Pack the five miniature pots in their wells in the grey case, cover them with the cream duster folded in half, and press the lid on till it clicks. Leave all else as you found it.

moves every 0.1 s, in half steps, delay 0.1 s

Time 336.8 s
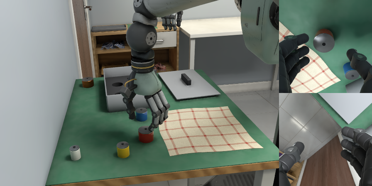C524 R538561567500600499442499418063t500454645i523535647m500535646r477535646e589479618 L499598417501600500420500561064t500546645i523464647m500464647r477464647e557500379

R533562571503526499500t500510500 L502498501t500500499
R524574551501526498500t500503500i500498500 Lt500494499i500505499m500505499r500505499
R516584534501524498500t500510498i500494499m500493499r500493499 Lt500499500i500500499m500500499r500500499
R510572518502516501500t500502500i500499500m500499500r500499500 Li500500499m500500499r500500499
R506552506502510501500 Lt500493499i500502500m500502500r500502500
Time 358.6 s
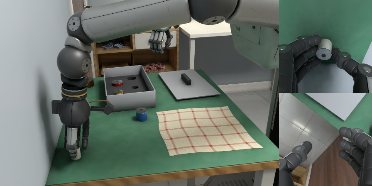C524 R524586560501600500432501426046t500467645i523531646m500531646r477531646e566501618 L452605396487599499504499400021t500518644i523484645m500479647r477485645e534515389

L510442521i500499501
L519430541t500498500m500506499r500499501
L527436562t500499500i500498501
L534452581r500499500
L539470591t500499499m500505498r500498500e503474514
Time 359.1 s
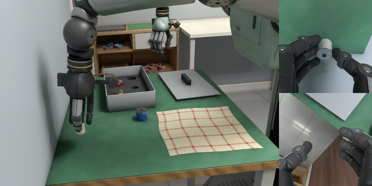C524 R524586560501600500432501426046t500467645i523531646m500531646r477531646e566501618 L456590407487599499504500400022t500519645i523483646m500480648r477484646e536507389

L539482594i500499500e502480516
L539492594t500499500m500504499e494482527
L541496595m500504499e494478534
L541498595t500496499m500505499r500501500e492484535
L542500598t500495499i500501500e488494537
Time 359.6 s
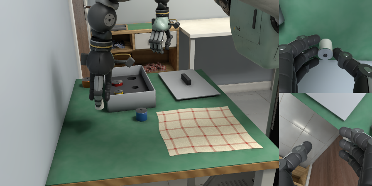C524 R524586560501600500432501426046t500467645i523531646m500531646r477531646e566501618 L465587431487599499504499400023t500521645i523482646m500480647r477482646e537500394

L540500597e486498541
L540498597t500496499e486496548
L539498594t500497499e492482557
L540498597t500498499i500499500m500504498r500499500e493482562
L541498595t500499499e491492563
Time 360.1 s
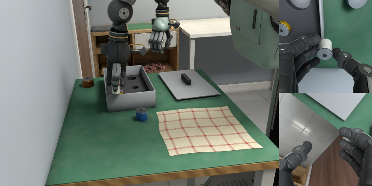C524 R524586560501600500432501426046t500467645i523531646m500531646r477531646e566501618 L475587458487599499504499400022t500520645i523483646m500480647r477483646e534496406

L539500594t500499500m500504499e489500562
L539502594e489506565
L540504593t500496499i500501500m500505499r500501500e492508568
L540510590t500495499e493512569
L534514581e496514566
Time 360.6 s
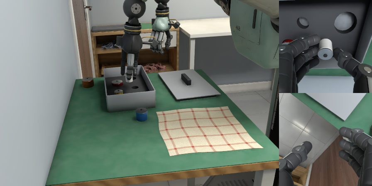C524 R524586560501600500432501426046t500467645i523531646m500531646r477531646e565501618 L487588488487599499504499400022t500521645i523483646m500481647r477483646e531496424

L524518556t500496499m500504499e497514546
L516518531t500498499i500499500r500499500
L507512512503500499500m500504499
Lt500499499
L502498497
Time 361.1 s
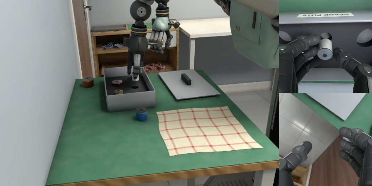C524 R524586560501600500432501426046t500467645i523531646m500531646r477531646e565501618 L491592499487599499504500400022t500520645i523482646m500480647r477483646e530499435

hold
L501500498t500496499i500501500m500505498r500501500
L498512499t500495499
L498524499t500494499r500502500
L498528499t500495499m500505499r500501500
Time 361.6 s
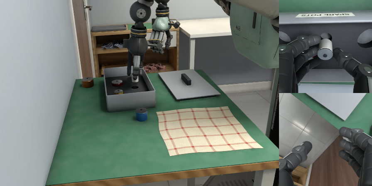C524 R524586560501600500432501426046t500467645i523531646m500531646r477531646e565501618 L491594499487599500504500400022t500520645i523483646m500480647r477483646e530500435

L499528497t500496499
L501520498499500502500t500498499m500505499r500499500
L502514497t500499500m500504499
L504514498m500501500r500499500
L503516499t500499500m500499500
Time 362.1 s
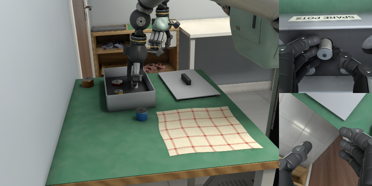C524 R524586560501600500432501426046t500467645i523531646m500531646r477531646e565501618 L490601499487599499504500400022t500520645i523483646m500480647r477483646e528504436

L501510498t500501500i500499500
Li500498500m500499500r500499500
L503496499t500502500m500499500
R502496497 L503492499t500503500i500496500m500497500r500496500
R499492483 L502478497500504500500t500504500i500496500r500496500
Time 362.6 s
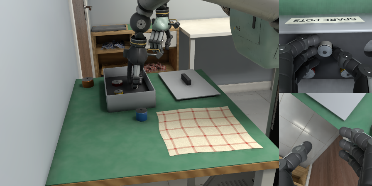C524 R524586560501600500432501426046t500467645i523531646m500531646r477531646e565501618 L490602499487599499504500400026t500521645i523482646m500478648r477482646e528505436

R494486465 L504464491500508500500t500501499i500499500m500501499r500498500
R488486438 L511444476501516498500t500503499i500496500m500499499r500496500
R482488413 L517430459501524498500t500506499i500494500m500496499r500493500e518450454
R479492399 L525434435499532497500t500510500i500490500m500491499r500490500e523446431
R477494395 L533448415499538497500t500512501i500488501m500489500r500488501e526456412
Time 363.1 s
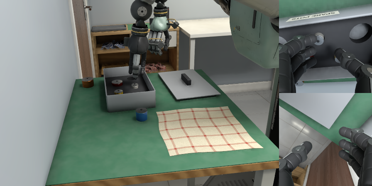C524 R520583545501600501432501427046t500467645i523531646m500531646r477531646e556492608 L492589493488599501489500401034t500526645i523476646m500475647r477476646e531497429

R478496393 L538466403499542497500t500512500i500488500m500488500r500488500
R478498393e440474412 L539482402498542496500t500513500i500488500m500488500r500488500
R477498395497500501500e447480409 L540492400498542496500t500510500i500490500m500491500r500490500
R477498395e451486407 L542496398498542496500t500507500m500494500
R479498396e453494406 L542498398498540496500
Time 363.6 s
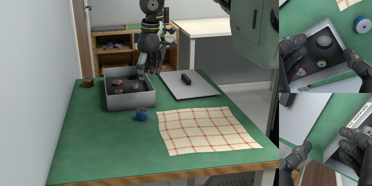C524 R513583517501600501432501427046t500467645i523531646m500531646r477531646e539483583 L503583467492600505451500413065t500542645i523459647m500459647r477459647e539489402

R477498395e459498405 L540498397497542498500
R477500395e466502402 L540500397495542497500
R479500396e472506403 L540498400495542497500
R479498399e479508403 L539498402497542498500
R478498398e483510401 L540498400497542498500
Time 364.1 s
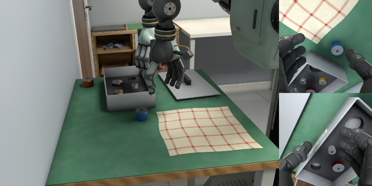C524 R507583490501600501432501427046t500467645i523531646m500531646r477531646e529482556 L513583441496600505424500436069t500544645i523457647m500457647r477457647e554489378

R477500395e488514400 L542498398495542497500
R477506399498498499500e494520399 L540500400494542498500
R477514402 L539500402496540500500
R480524406 L540500404496538500500
R482540417 L539502406496536500500
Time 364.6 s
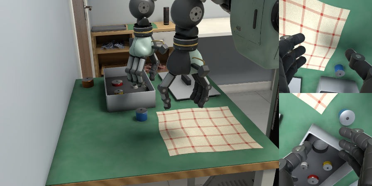C524 R499585459502600501433502426046t500467645i523531646m500531646r477531646e527486528 L525583411499600503404500474069t500544645i523457647m500457647r477457647e574494358

R486554436 L536506414496530500500e563534462
R491552466 L526510438496518500500
R498540489 L517510463496510500500
R500520500 L508506484
L504500498498502499500
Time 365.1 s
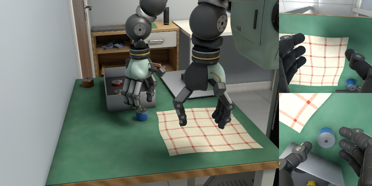C524 R497597447501600501433502426046t500467645i523531646m500531646r477531646e526498511 L533586393500600501400500494069t500544645i523457647m500457647r477457647e589503348

hold
hold
hold
L501498503
R502498504 L500498504
R501498506 L498498506
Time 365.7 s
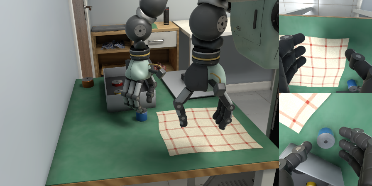C524 R496598446501600500433501426046t500467645i523531646m500531646r477531646e526498511 L533586393500600501400500494069t500544645i523457647m500457647r477457647e589504348

hold
hold
L503498502
hold
R501504503
R497520505
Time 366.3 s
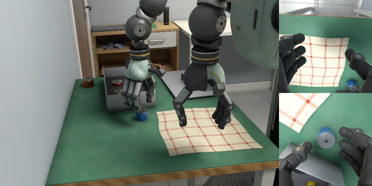C524 R496598447501600500433501426046t500467645i523531646m500531646r477531646e525498512 L532586393500600501400500494069t500544645i523457647m500457647r477457647e589503348

R496530507t500503500i500497500m500497500r500497500e495516492
R497532505t500505500i500495500m500495500r500495500
R501524503t500505500
R502512504t500505500i500495500m500495500r500495500
Rt500503499i500499500m500499500r500499500
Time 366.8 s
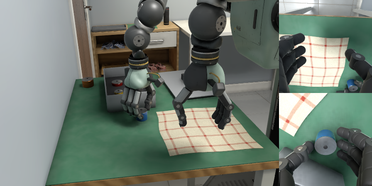C524 R495605448501600501433501426038t500471645i523527646m500527646r477527646e524502511 L532586393500600501400500494069t500544645i523457647m500457647r477457647e589503348

R502498501t500508498i500497499m500496499r500497499
Rt500513497i500494499m500494499r500494499
Rt500513497m500493499
R502490501t500510497i500495499m500491498r500495499
R502476501t500507498m500492498
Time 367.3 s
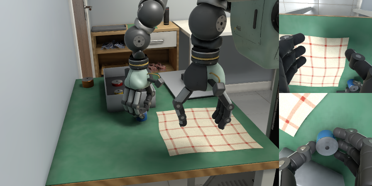C524 R495605448501600501433501426033t500476644i523522646m500527647r477522646e524502511 L532586393500600501400500494069t500544645i523457647m500457647r477457647e589503348

R501454506t500503499i500500501m500492498r500500501
R502430511t500501500i500502501m500493499r500502501
R499424528
R494438561t500500501i500502500m500494499r500502500e505454551
R491460584e500460571
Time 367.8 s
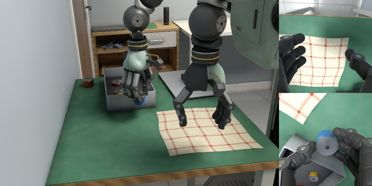C524 R495590452501600500433501426034t500476645i523521646m500528647r477521646e526494515 L532586393500600501400500494069t500544645i523457647m500457647r477457647e589503348

R489480598t500501500i500502500m500495499r500502500e493474581
R489494602t500501499m500496499e493486586
R488498604e496490583
R490500605502500501500e500490581
R490498605e506490580
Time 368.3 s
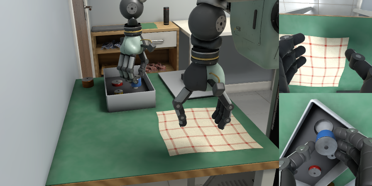C524 R492586479501600500433501426035t500474645i523523646m500526647r477523646e525487539 L532586393500600501400500494069t500544645i523457647m500457647r477457647e589504348

R491498603m500495499e510494578
R490498605t500503499i500499500r500499500e512496577
R489498602t500504499
R489502602m500495499e509516579
R488506600e509524575
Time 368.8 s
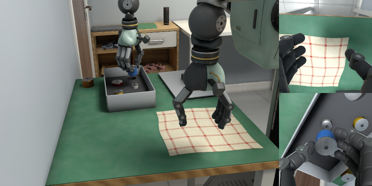C524 R489587507501600500433501426034t500474645i523523646m500526647r477522646e528485562 L532586393500600501400500494069t500544645i523457647m500457647r477457647e589503348

R490512593e511526569
R492516578t500503500m500496499e505532558
R495520552
R497516527
R501508510t500502499i500501500r500501500
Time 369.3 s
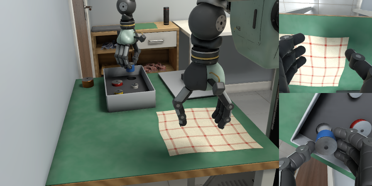C524 R486591526501600500433501426034t500474645i523522646m500526647r477522646e530492580 L532586393500600501400500494069t500544645i523457647m500457647r477457647e589503348

Rm500497499
hold
hold
Rt500503500m500495499r500499500
Rt500504499i500499500
R501498498m500494499
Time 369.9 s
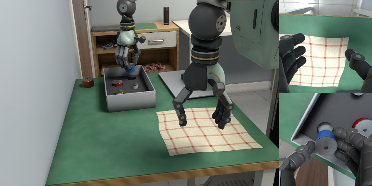C524 R486592527501600500433501426034t500474645i523523646m500526647r477523646e530493581 L532586393500600501400500494069t500544645i523457647m500457647r477457647e589503348

Rm500495499
hold
Rt500502500m500496499
hold
R503500502i500501500r500501500
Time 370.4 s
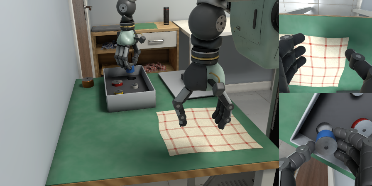C524 R486592527501600500433501426034t500474645i523522646m500526647r477522646e530492580 L532586393500600501400500494069t500544645i523457647m500457647r477457647e589503348

R504512500
R507526500m500497499
R507530500t500502499
R504526500
R504522500
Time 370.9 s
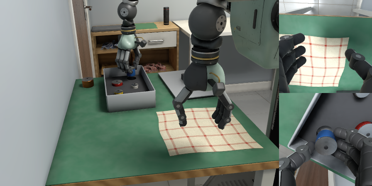C524 R487596527501600500433501426034t500474645i523523646m500526647r477523646e529495580 L532586393500600501400500494069t500544645i523457647m500457647r477457647e589503348

R503516502
R502518501t500501500m500499500e492520502
R502520501t500499500m500501500
R502514501i500501500r500501500
Rt500499500i500502500m500501500r500502500
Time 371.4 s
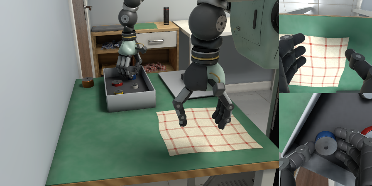C524 R487602527501600500433501426035t500474645i523523646m500527647r477523646e527499581 L532586393500600501400500494069t500544645i523457647m500457647r477457647e589504348

R502496501t500498500m500501500
R502492501t500497500i500503500m500503500r500503500
R502484501t500497500i500503500r500503500
R497472501t500499500i500502500m500500499
R483456501502488501500t500496500i500505500m500502500r500505500
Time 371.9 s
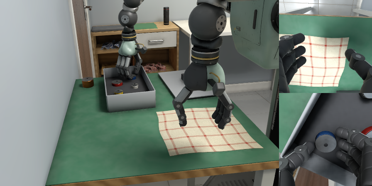C524 R487602527501600500433501426040t500471645i523526646m500529647r477525646e527499581 L532586393500600501400500494069t500544645i523457647m500457647r477457647e589504348

R462446500503472502500t500493500i500508500m500505500r500508500
R437456498502452504500t500491500i500510500m500509500r500510500
R418472498503434507500m500507500
R406484499502426508500t500495500e476504449
R403494499502424508500e471522453
